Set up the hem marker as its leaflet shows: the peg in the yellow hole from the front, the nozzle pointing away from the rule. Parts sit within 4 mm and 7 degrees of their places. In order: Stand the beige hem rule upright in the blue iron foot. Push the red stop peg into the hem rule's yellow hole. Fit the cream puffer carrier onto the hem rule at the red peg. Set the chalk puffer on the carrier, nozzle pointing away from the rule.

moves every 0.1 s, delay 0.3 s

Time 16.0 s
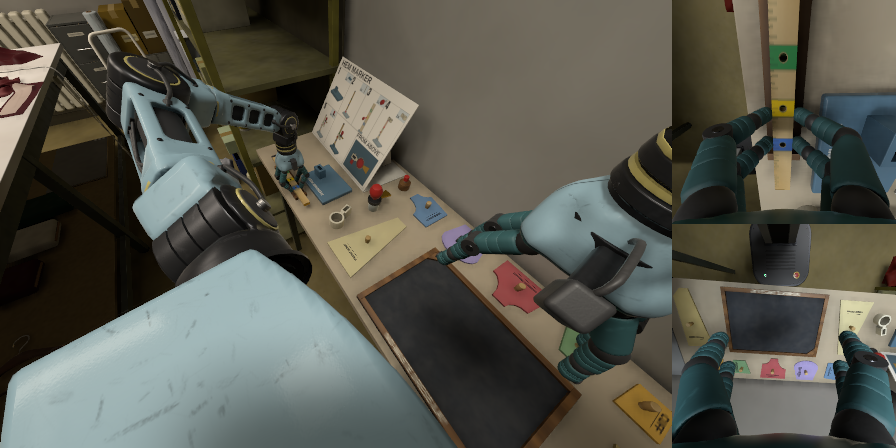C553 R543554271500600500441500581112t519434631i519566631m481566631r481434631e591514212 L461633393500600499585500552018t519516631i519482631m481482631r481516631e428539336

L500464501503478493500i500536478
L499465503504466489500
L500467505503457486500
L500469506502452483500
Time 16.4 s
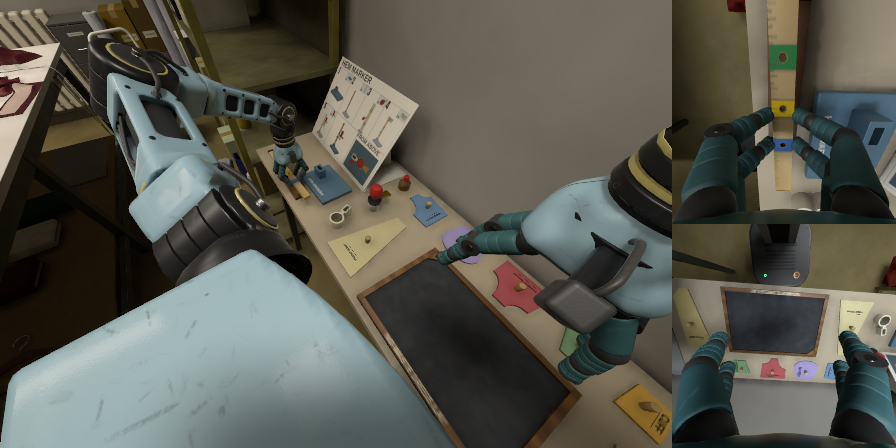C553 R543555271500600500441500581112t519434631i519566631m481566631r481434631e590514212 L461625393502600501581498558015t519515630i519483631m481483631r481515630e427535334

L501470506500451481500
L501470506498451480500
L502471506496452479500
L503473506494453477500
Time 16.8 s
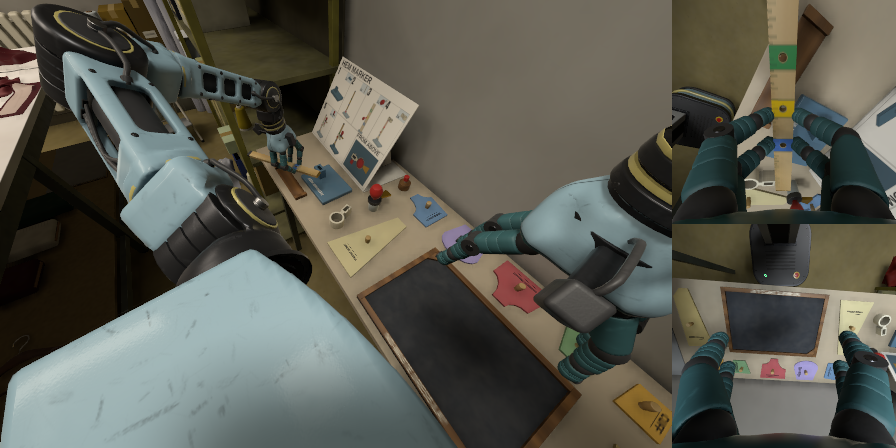C553 R543554271500600500441500581112t519434631i519566631m481566631r481434631e591514212 L461614396517598510539484591015t519515630i519483631m481483631r481515630e424526329

L503475506492454476500
L504476505490456475500
L504478505488457474500
L505479505487458472500e491502489
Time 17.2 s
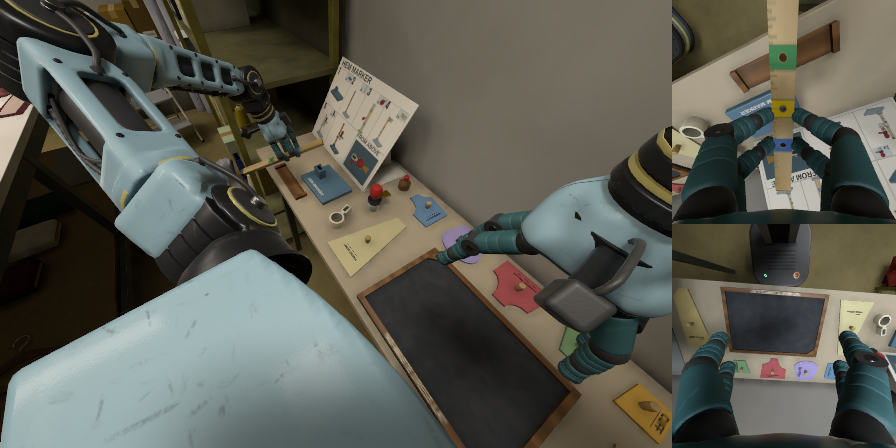C553 R543555271500600500441500581112t519434631i519566631m481566631r481434631e591514213 L463604399533592521476487596015t519515630i519483631m481483631r481515630e421521322

L505480505485459471500e490504490
L506482504483461470500
L507484503481462469500
L507486503479464468500
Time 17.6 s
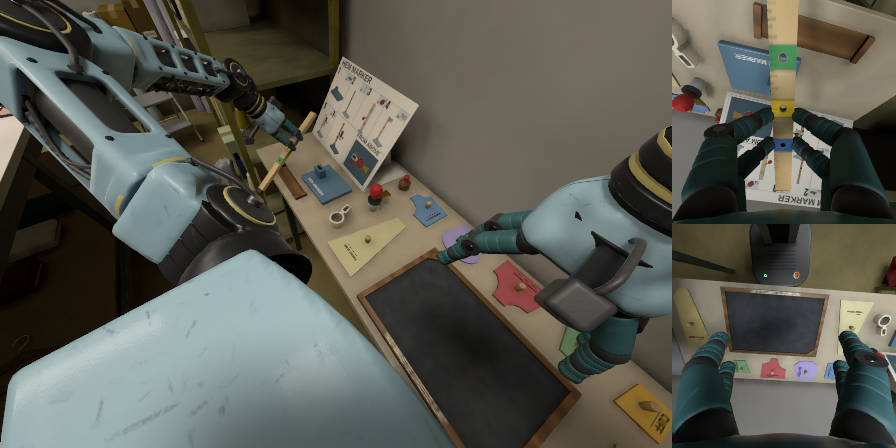C553 R543554271500600500441500581112t519434631i519566631m481566631r481434631e591514213 L465596401549582531430516569015t519515630i519483631m481483631r481515630e419519318

L507487503478466467500
L508489503476468466500
L508491503475470465500
L509493502474472465500
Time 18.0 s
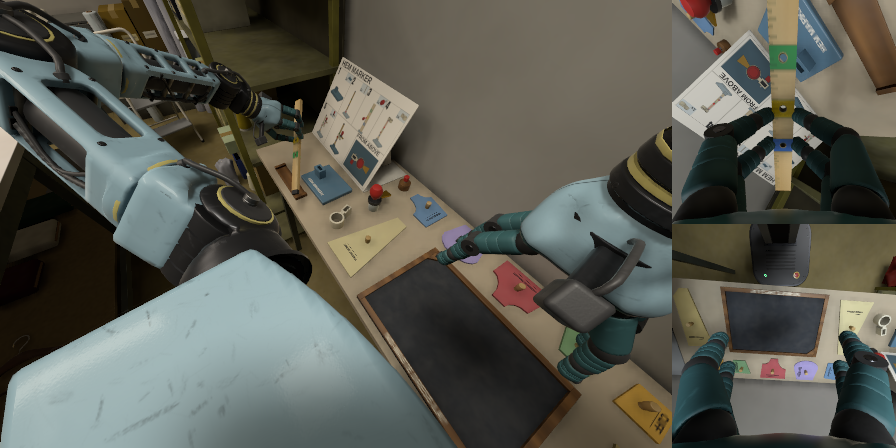C553 R543555271500600500441500581112t519434631i519566631m481566631r481434631e591514213 L468590403562568539422558523015t519515630i519483631m481483631r481515630e416520315

L509494501473474464500
L510496500472477463500
L510498500471479462500
L510500500470481462500e493524502
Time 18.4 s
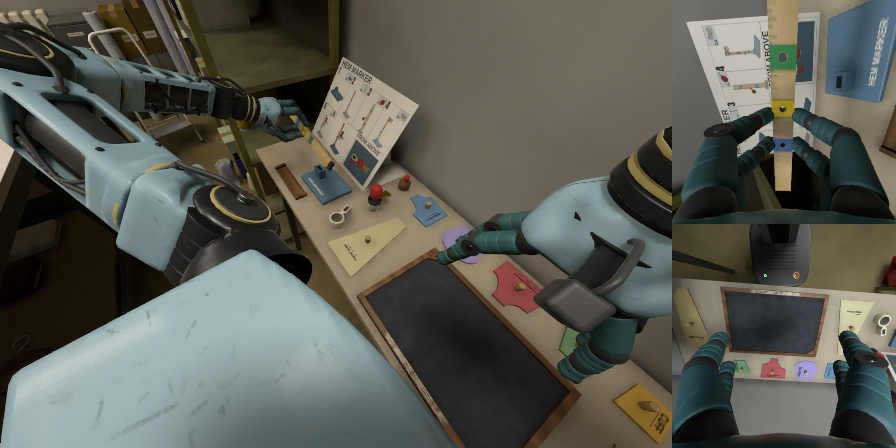C553 R543555271500600500441500581112t519434631i519566631m481566631r481434631e591514213 L471587405572552546454585475015t519515630i519483631m481483631r481515630e413524313

L510502500469483462500
L512505499469486461500
L512507499468488461500
L512510499468491461500t500478489
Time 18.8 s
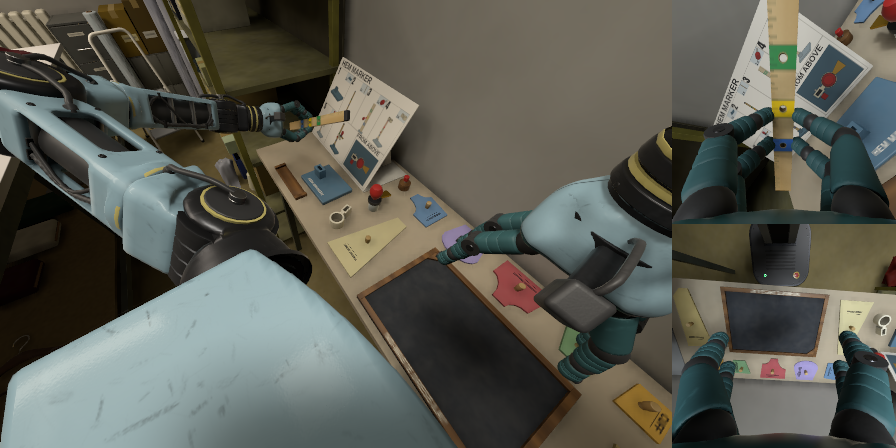C553 R543554271500600500441500581112t519434631i519566631m481566631r481434631e591514213 L475586406580533551507578438015t519515630i519483631m481483631r481515630e410530313

L511513498469493462500
L509517498474496468500
L507520497480498475500
L504522498488499485500
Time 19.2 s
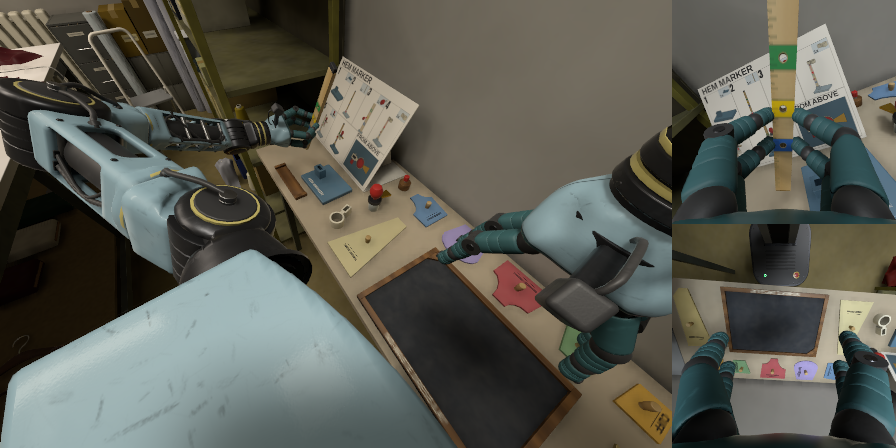C553 R543554271500600500441500581112t519434631i519566631m481566631r481434631e591514213 L479589406584513553546535418015t519515630i519483631m481483631r481515630e410539316

L502522498
L501515498
hold
L500501498
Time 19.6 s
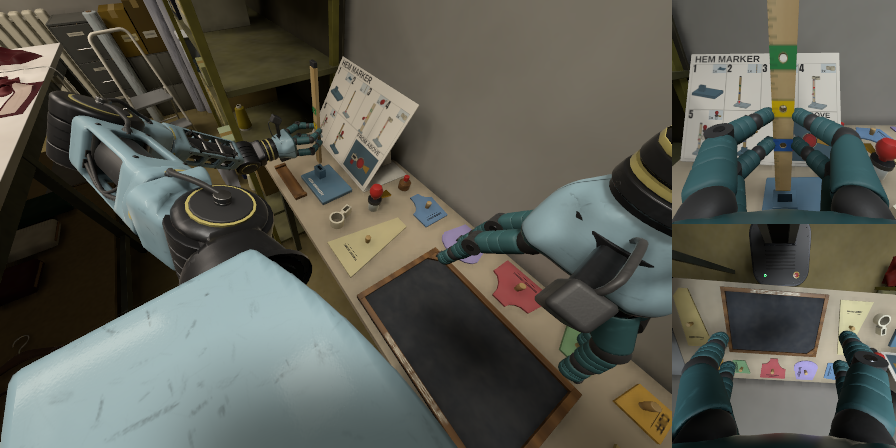C553 R543554271500600500441500581112t519434631i519566631m481566631r481434631e591514212 L481596406584501554554500416015t519515630i519483631m481483631r481515630e413545322

hold
hold
L500501498500499500500e498504498
L499503497500498501500
L499505497
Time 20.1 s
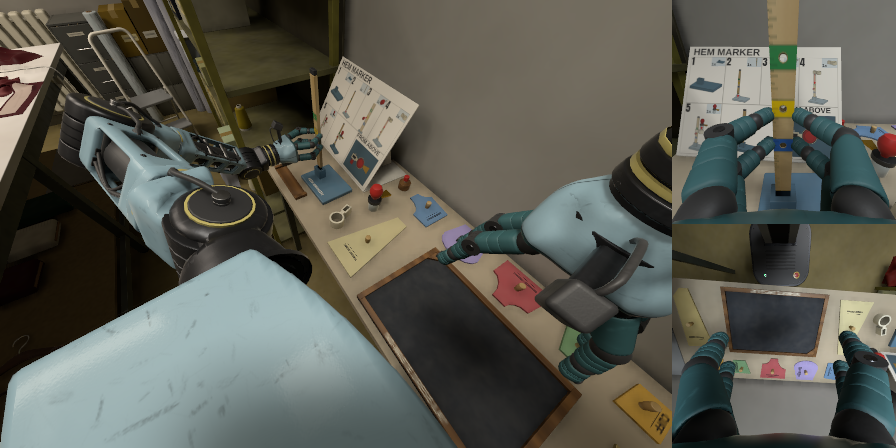C553 R543554271500600500441500581112t519434631i519566631m481566631r481434631e591514213 L482599406584500554554500416015t519515630i519483631m481483631r481515630e414546324

L499507498
L500510498
L500513499
L500514499
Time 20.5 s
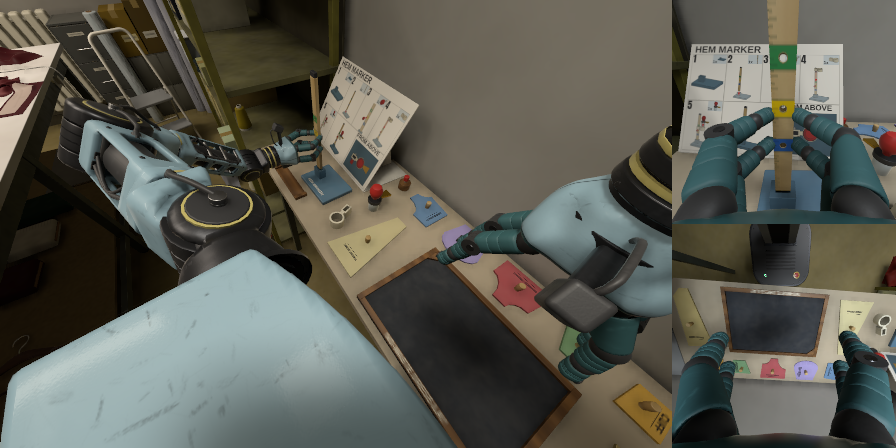C553 R543554271500600500441500581112t519434631i519566631m481566631r481434631e591514213 L482601405583501555555500417015t519515630i519483631m481483631r481515630e413547323

L499514498
L500513498
L500511498
hold
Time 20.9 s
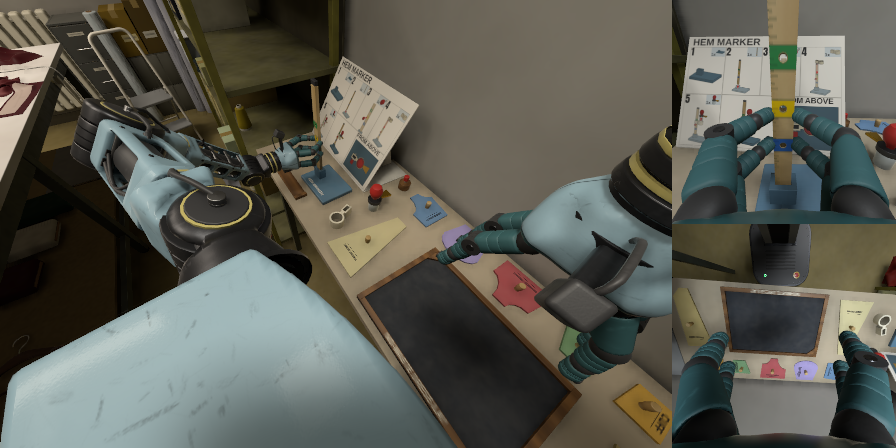C553 R543554271500600500441500581112t519434631i519566631m481566631r481434631e591514212 L482606405583501555555500417015t519515630i519483631m481483631r481515630e415549326

hold
hold
hold
L499499499t500489496i500520491m500520491r500482492
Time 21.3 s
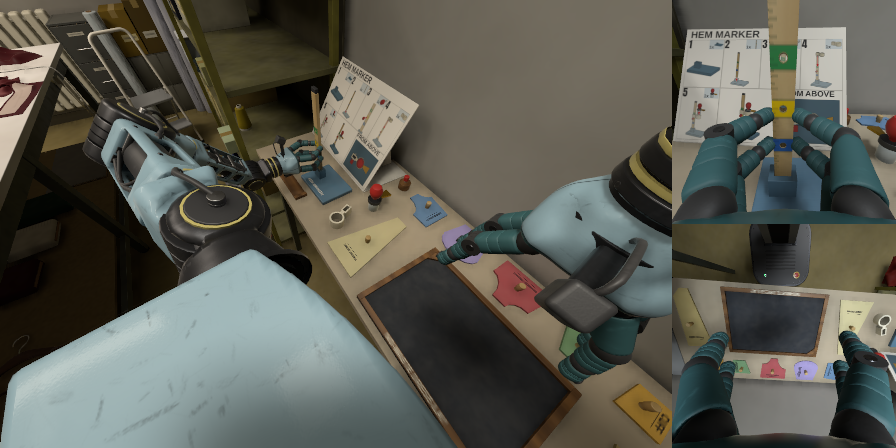C553 R543554271500600500441500581112t519434631i519566631m481566631r481434631e591514212 L481610405583501555555500417015t519515630i519483631m481483631r481515630e417550328

Lt500499500i500499500m500501500r500501500
L499500498t500502500i500498500m500498500r500502500
Lt500504500i500496500m500496500r500504500
L499499498t500511500i500490500m500490500r500511500
L498499498t500512500i500489500m500489500r500512500
L490498493t500508500i500493500m500493500r500508500
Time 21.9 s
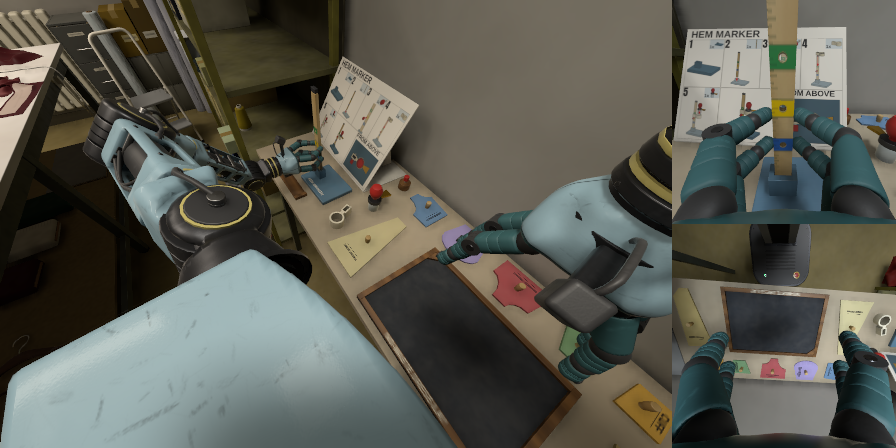C553 R543554271500600500441500581112t519434631i519566631m481566631r481434631e591514213 L481610405583501555555500417020t519517631i519481631m481481631r481517631e417550328

L481498485501500501500
L472496474503500507500
L471493466506500515500
L488488461510501524500
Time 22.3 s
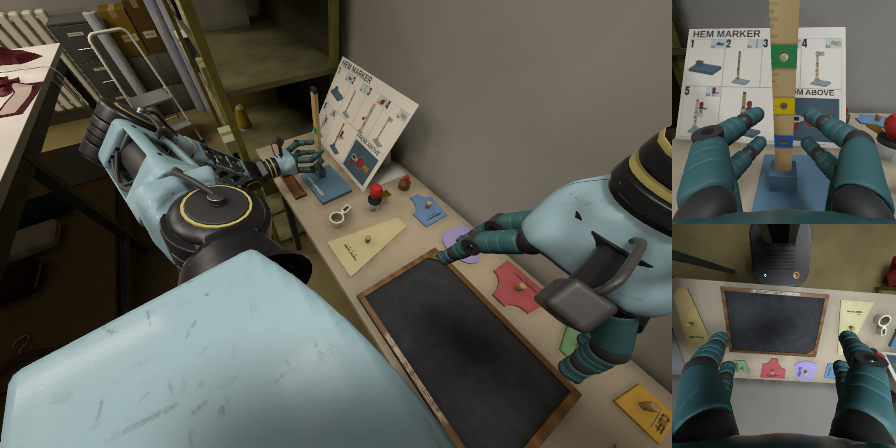C553 R543554271500600500441500581112t519434631i519566631m481566631r481434631e590514212 L479610404583501556556500417040t519528631i519471631m481472631r481528631e417550328

L511483460513503531500e479470457
L532480465513505534500
L543481470512506533500
L546484476511507530500
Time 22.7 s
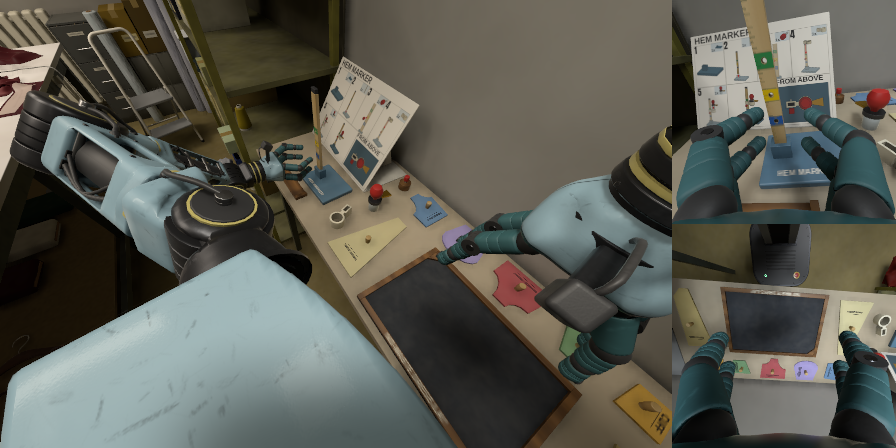C553 R543554271500600500441500581112t519434631i519566631m481566631r481434631e591514213 L473608392581514557554518418041t519528631i519471631m481472631r481528631e410543317

L545486479509508528500
L544487482508509526500
L545488484507510526500
L550489486508512528500
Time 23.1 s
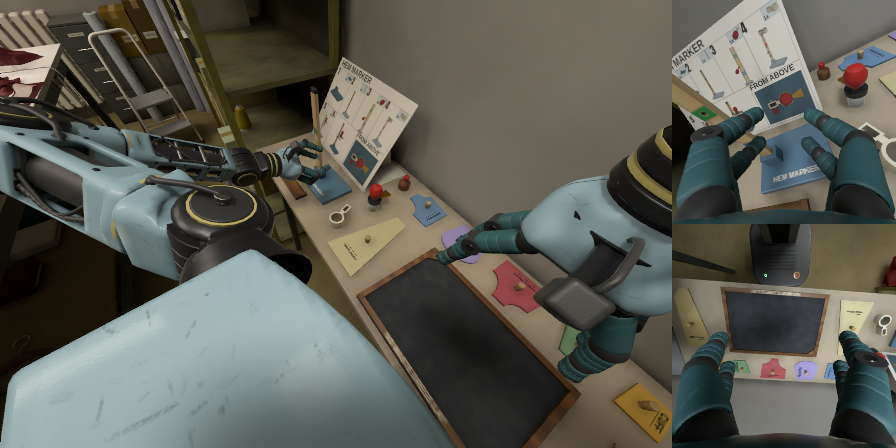C553 R543555271500600500441500581112t519434631i519566631m481566631r481434631e590514213 L487602383574538555535548420041t519528631i519471631m481472631r481528631e405538305

L556489488508514531500
L561491490508516533500
L563493492506518534500
L564496495505522535500
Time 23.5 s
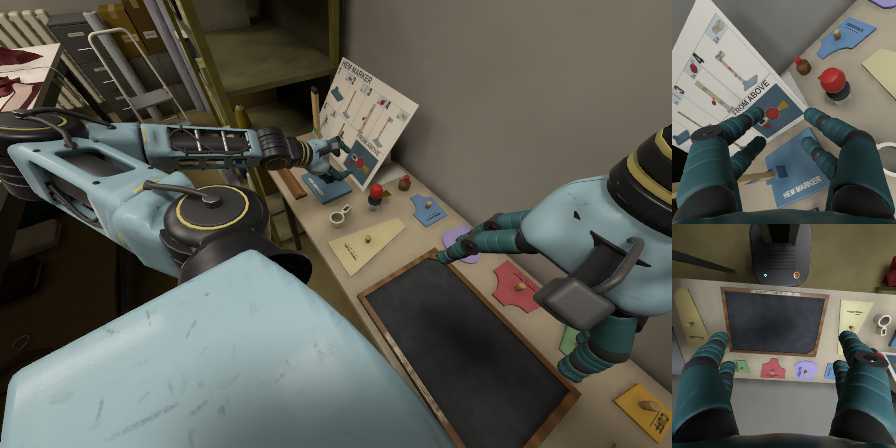C553 R543554271500600500441500581112t519434631i519566631m481566631r481434631e591514213 L504599378565557550505563422041t519528631i519471631m481472631r481528631e406544309

L564498498504525536500
L563502501502528536500
L560506505500529535500
L554511509497529533500e595513525
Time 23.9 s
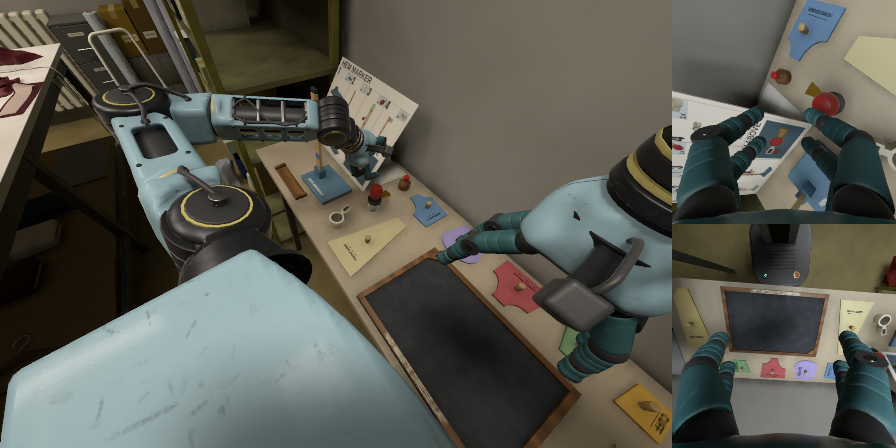C553 R543555271500600500441500581112t519434631i519566631m481566631r481434631e590514213 L526598377547578541460561431041t519528631i519471631m481472631r481528631e423546333

L546515513496529530500
L537518517495527526500
L528521519494525523500
L520525521495520518500
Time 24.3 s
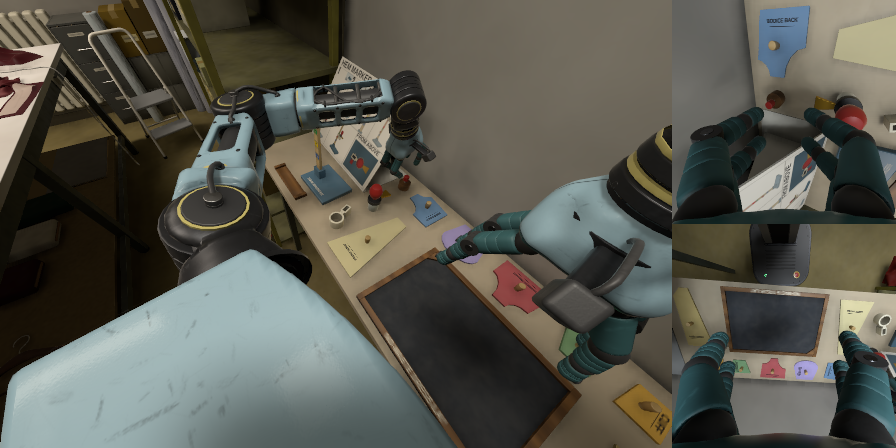C553 R542554271500600500441500581112t519434631i519566631m481566631r481434631e590514212 L546601379522594526418532454041t519528631i519471631m481472631r481528631e455554349

L513527522496515513500
L506526520498509507500
L501523515
L498515510
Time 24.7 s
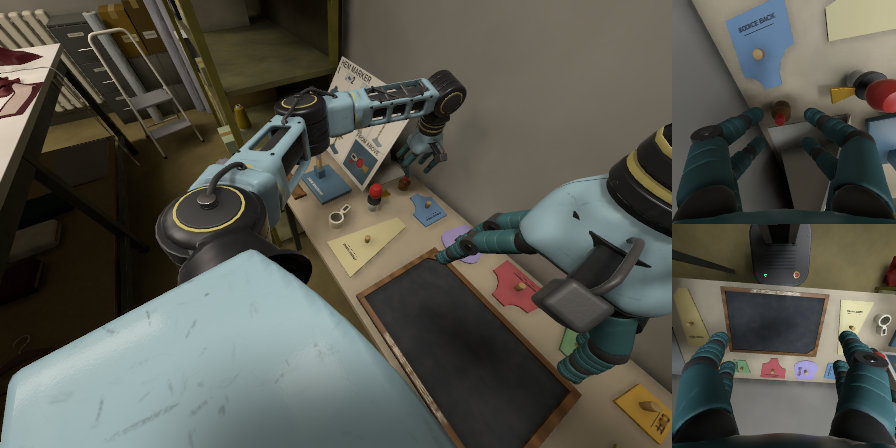C553 R542554271500600500441500581112t519434631i519566631m481566631r481434631e590514213 L556609386502599513402504480041t519528631i519471631m481472631r481528631e482556349

L498507505
hold
hold
hold
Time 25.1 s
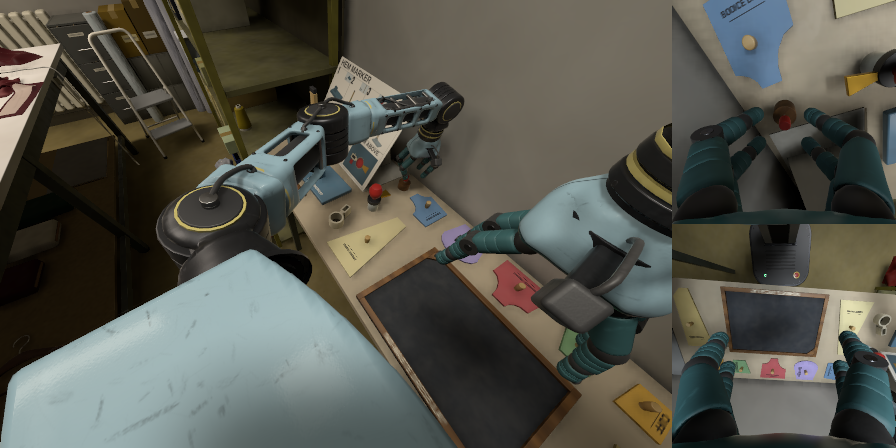C553 R542554271500600500441500581112t519434631i519566631m481566631r481434631e590514213 L557616390498599511401500485041t519528631i519471631m481472631r481528631e491558346

hold
hold
L498499499
hold
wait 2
